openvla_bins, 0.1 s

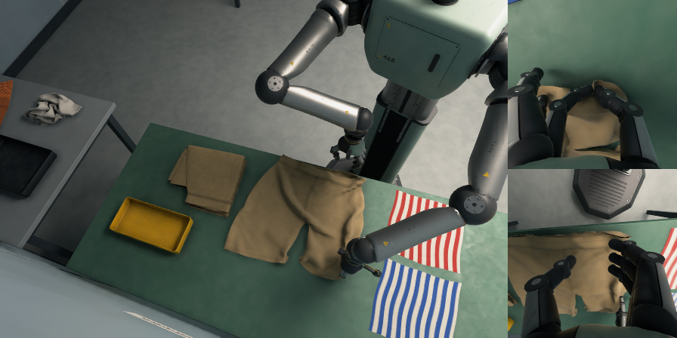R 356 -37 1273, 9 47 88, 94 25 -23, 50, tips 0 -34 145, 23 33 147, 0 33 146, -23 32 146. L 340 355 1199, 10 47 88, -60 73 -32, 0, tips 0 11 145, 23 -78 145, 0 -6 146, -23 -79 144. Base. Camera 1280, -10 -47 -88

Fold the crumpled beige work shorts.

128 128 128 128 128 128 101 128 128 128 128 128 128 128 128 128 128 128 128 130 130 123 129 130 132 0 128 128 128 128 128 128 128 128 128 128 128 128 128 128 128
